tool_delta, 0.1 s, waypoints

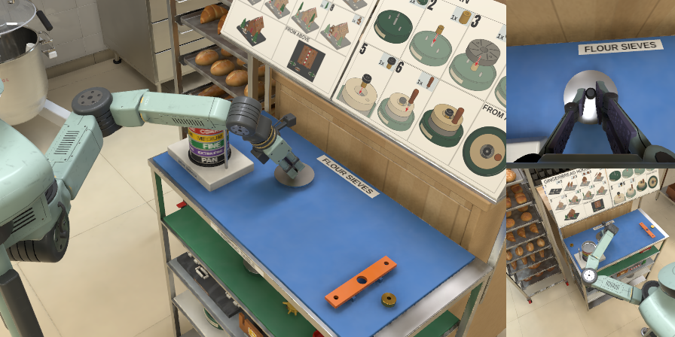R 98 912 1144, 48 82 32, 55 1 -83, 17. Camera 962, 0 63 78, 100 0 0

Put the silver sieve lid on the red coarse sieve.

R521480439500500500483
